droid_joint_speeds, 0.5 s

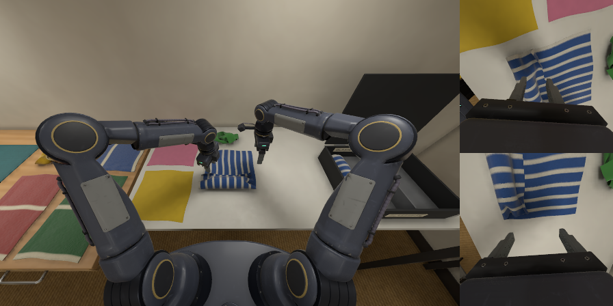R joints 5 40 31 84 -40 73 -54, 519 -130 153, 1 0 -100, 100 1 1, 95. L joints 3 38 33 99 -47 62 120, 471 90 118, 9 1 -100, 92 -38 8, 41. Torso joints 495. Base. Head 0 49. Camera 52 0 686, 66 0 -75, 0 -100 0

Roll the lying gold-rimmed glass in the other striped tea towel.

[0.06, -0.05, 0.07, -0.02, 0.00, 0.08, -0.03, 0.14, 0.00, -0.06, 0.04, 0.09, -0.01, -0.03, -0.09, 0.63, 0.001, 0.000, 0.000, 0.000, 0.00, 0.00]
